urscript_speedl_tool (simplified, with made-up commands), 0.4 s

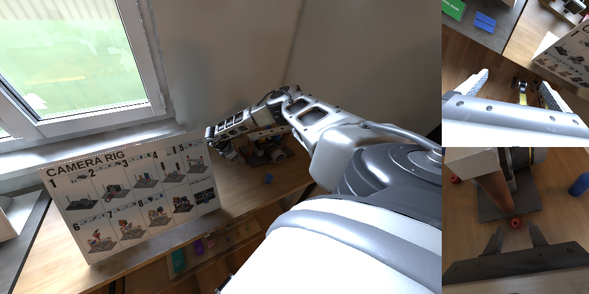R 92 509 508, 60 77 22, 34 0 -94, 48. L -441 201 4, -9 99 12, 77 0 64, 110. Base. Head -40 41. Camera 539, 0 66 75, 100 0 0

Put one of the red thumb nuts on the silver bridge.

right: speedl(in_tool([0.001, 0.001, 0.038, 0.00, 0.00, 0.00]), a=5)
right: rq_move(144)
left: speedl(in_tool([0.000, 0.000, 0.000, 0.00, 0.00, 0.00]), a=5)
left: rq_move(0)
set_base([0.000, 0.000, 0.000])
set_head([0.00, 0.00])
